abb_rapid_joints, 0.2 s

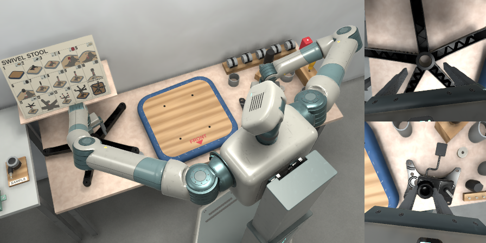R joints 72 70 -110 132 -122 68 -75, 376 -353 106, 1 1 -100, -58 -82 -1, 50. L joints 83 38 -118 59 103 -60 19, 713 417 92, 0 0 -100, 1 -100 0, 122. Torso joints 758. Base. Camera -286 512 1784, 42 -26 -87, -58 -82 -4
T_ROB_R: MoveAbsJ [72.0,69.6,-109.8,131.9,-121.5,67.7,-75.1], vmax, fine, tool0;
T_ROB_R: g_MoveTo 50.1;
T_ROB_L: MoveAbsJ [83.2,38.4,-117.9,59.3,102.7,-59.7,19.3], vmax, fine, tool0;
T_ROB_L: g_MoveTo 122.0;
Set_torso [757.7];
Set_base [0.0,0.0,0.0];

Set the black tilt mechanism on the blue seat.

T_ROB_R: MoveAbsJ [76.5,71.4,-106.4,136.0,-115.3,73.5,-70.8], vmax, fine, tool0;
T_ROB_R: g_MoveTo 40.0;
T_ROB_L: MoveAbsJ [83.2,38.4,-117.9,59.3,102.7,-59.7,19.2], vmax, fine, tool0;
Set_base [-0.1,0.1,0.0];
